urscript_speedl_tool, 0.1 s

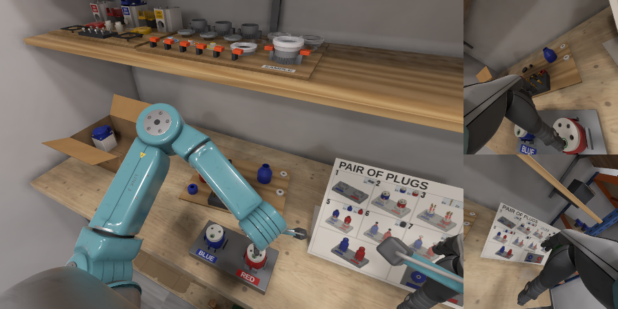R 266 326 122, 1 99 14, 80 -10 60, 96, tips 15 -12 123, 21 106 124, 4 106 125. L 55 560 335, 0 100 0, 16 0 -99, 72, tips 15 12 123, 16 -106 124, 6 -43 75. Base. Camera 668, 0 65 76, 100 0 0

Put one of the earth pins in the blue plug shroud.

speedl(in_tool([0.000, 0.000, 0.000, 0.00, 0.00, 0.00]), a=5) # right
rq_move(0) # right
set_thumb([0.000, 0.000, 0.000]) # right
set_index([0.000, 0.000, 0.000]) # right
set_middle([0.000, 0.000, 0.000]) # right
speedl(in_tool([-0.005, -0.028, -0.050, 0.00, 0.00, 0.26]), a=5) # left
rq_move(109) # left
set_thumb([0.000, -0.059, 0.000]) # left
set_index([0.000, 0.060, 0.000]) # left
set_middle([0.000, 0.000, 0.000]) # left
set_base([0.000, 0.000, 0.00])
